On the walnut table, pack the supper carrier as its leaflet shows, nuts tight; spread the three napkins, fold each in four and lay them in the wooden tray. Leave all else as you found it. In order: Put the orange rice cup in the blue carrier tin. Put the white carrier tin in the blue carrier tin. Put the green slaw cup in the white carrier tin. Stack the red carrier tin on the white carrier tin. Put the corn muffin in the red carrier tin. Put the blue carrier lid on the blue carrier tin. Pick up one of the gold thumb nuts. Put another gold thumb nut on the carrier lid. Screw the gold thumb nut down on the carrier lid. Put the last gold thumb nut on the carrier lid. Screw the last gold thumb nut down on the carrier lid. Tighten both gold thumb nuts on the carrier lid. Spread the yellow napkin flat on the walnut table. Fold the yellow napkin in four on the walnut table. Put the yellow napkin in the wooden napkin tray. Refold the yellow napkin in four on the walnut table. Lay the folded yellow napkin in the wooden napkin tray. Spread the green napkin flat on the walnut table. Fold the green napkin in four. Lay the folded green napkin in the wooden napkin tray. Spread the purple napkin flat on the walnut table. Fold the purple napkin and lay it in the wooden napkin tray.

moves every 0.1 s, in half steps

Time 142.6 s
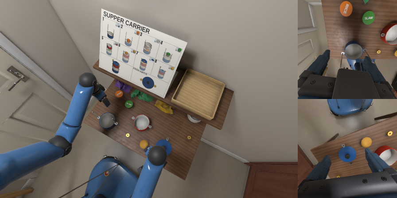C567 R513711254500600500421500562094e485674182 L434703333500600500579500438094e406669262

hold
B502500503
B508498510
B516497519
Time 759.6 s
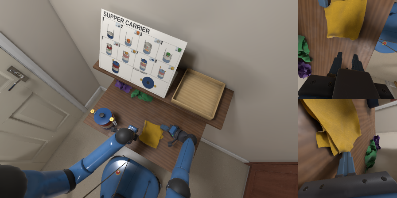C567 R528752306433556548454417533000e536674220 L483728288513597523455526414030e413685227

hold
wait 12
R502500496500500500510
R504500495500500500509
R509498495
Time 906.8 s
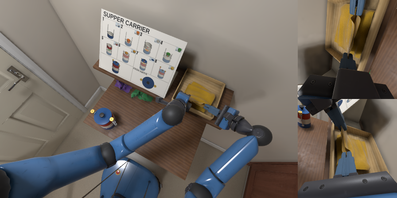C567 R573662310446551567539445574002e551657217 L549662322540567562469574440002e462659253

L497502496
R499500497497500501500
R498500499 L498500499
hold
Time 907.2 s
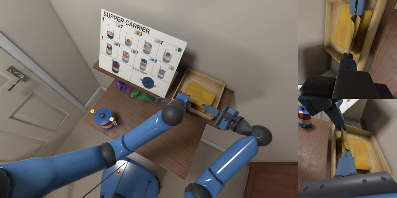C567 R572662309446552566539446575002e551657217 L548662322540568561469573439002e462659253

hold
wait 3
R501500498500500500510 L500498500500500500510
R501500498500500500505 L500498500500500500505
R500500500500500500507 L498500499500500500507
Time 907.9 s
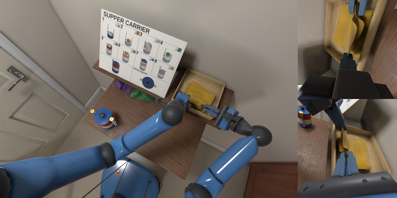C567 R572662309446552566539446575012e551657217 L548662322540568561469573439002e462659253

hold
hold
hold
R500498500500500500504 L501498498500500500508
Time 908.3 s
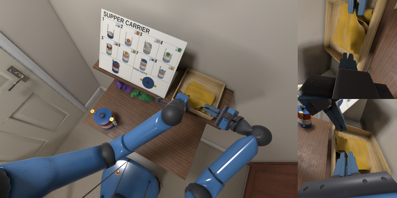C567 R572662310446552566539446575008e551657217 L548662322540568561469573439005e461659253

hold
hold
R499500497
R500498496 L498498499
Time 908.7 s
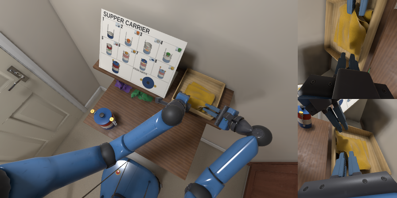C567 R572662309446552566539446575012e551657217 L548662322540568561469573439013e462659253

R503496495 L495494496
R505494494500500500503 L494492493
R509490491 L493490490
R510490487 L493488488
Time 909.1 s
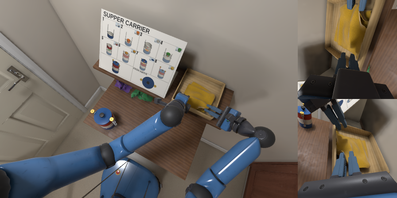C567 R574660308446552566539446575012e551657217 L547660320540568561469573439013e461659253

R510490487 L493486488
R509490486 L493488488
R508490488 L492488489
R508488488 L492484489500500500503
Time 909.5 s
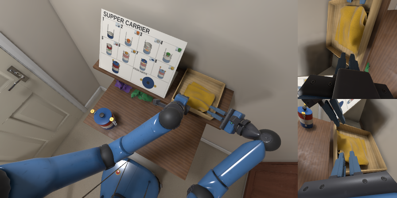C567 R576658305446552566539446575015e553657216 L545658318540568561469573439013e461660252

R510484489 L493482490
R509478491 L495476491500500500505
R506472492500500500503 L494470493
R505470494500500500504 L494468493500500500507
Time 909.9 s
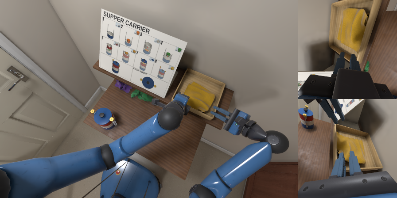C567 R578653303446552566539446575015e554656216 L544652316540568561469573439020e462659252

R505470494 L496470494
R503476495500500500505 L498474495
R502484496 L497482496
R501490498 L498490499
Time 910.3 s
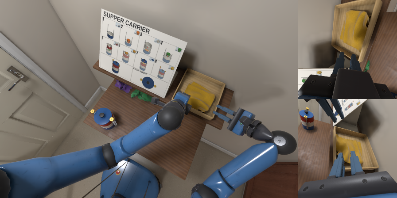C567 R579649302446552566539446575020e556655217 L544647315540568561469573439020e464658252

L498496499
hold
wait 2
R500500500499500497500 L496500498
R499500502497502496505 L492502498500498500500
